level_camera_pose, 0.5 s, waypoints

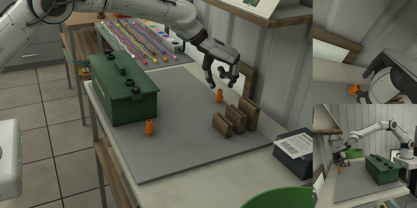R 239 517 990, 9 100 -1, 99 -9 -5, 24, tips 22 35 176, 21 98 178, 9 62 105, -14 57 94, -30 55 85. Base. Camera 612, 0 52 85, 100 0 0
R560629497509600499599491495024t500500500i500500500m500500500r500500500l500500500 B500500500

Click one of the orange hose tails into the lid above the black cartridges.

R560637498510599499599490496014t499506500i500490500m500500501
